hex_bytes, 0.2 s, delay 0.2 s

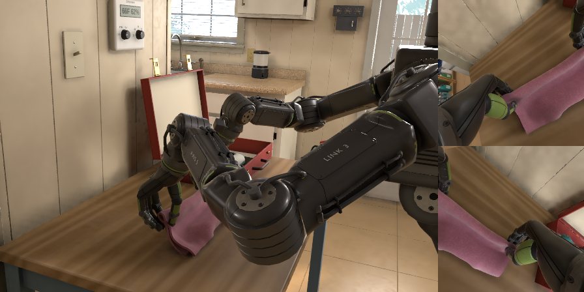R -14 401 1009, 16 98 -13, -93 19 33, 1, tips 16 42 122, 21 59 125, 4 58 124, -13 55 122, -28 56 109. L -90 403 818, 21 98 -2, 88 -20 -42, 2, tips 16 -41 123, 21 -59 125, 4 -58 125, -12 -55 122, -27 -57 109. Base. Camera 461, 1 27 96, 100 -4 0

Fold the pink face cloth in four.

7F08B281483F804800FFF8008008008008008008008008008008008008008008007F974C8117C77F67F8FFF800800800800800800800800800800810800802815800800800800
